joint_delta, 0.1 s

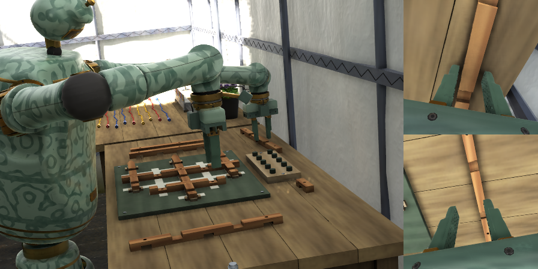R joints 116 48 -97 101 -117 111 -3, 521 -241 155, 0 0 -100, 33 -94 0, 37. L joints 95 46 -91 39 121 -97 -46, 613 514 17, 0 2 -100, 93 36 1, 34. Torso joints 235. Base. Camera 667 -1535 515, -12 97 -23, 99 10 -10

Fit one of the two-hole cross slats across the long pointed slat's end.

L484496504490494519488501 B500500500
